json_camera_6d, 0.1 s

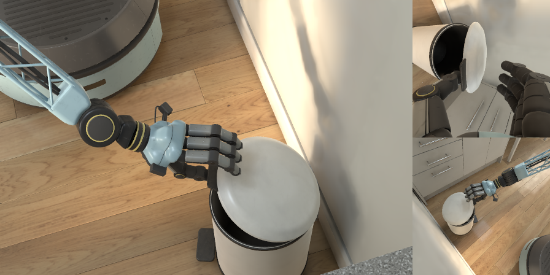R 27 59 1405, 86 32 39, 49 -40 -77, 81, tips 0 -54 176, 30 51 178, 0 51 178, -30 51 178. Camera 1734, -6 -51 -86
{"arm": {"position": [0.027, 0.059, 1.405], "rotation": [0.089, -0.858, 0.505, 0.494, -0.402, -0.770], "gripper": 0.081, "thumb": [0.000, -0.054, 0.176], "index": [0.030, 0.051, 0.178], "middle": [0.000, 0.051, 0.178], "ring": [-0.030, 0.051, 0.178]}}

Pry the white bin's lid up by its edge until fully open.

{"arm": {"position": [0.047, 0.035, 1.361], "rotation": [0.089, -0.859, 0.504, 0.435, -0.421, -0.796], "gripper": 0.080, "thumb": [0.000, -0.052, 0.176], "index": [0.030, 0.051, 0.178], "middle": [0.000, 0.051, 0.178], "ring": [-0.030, 0.051, 0.178]}}
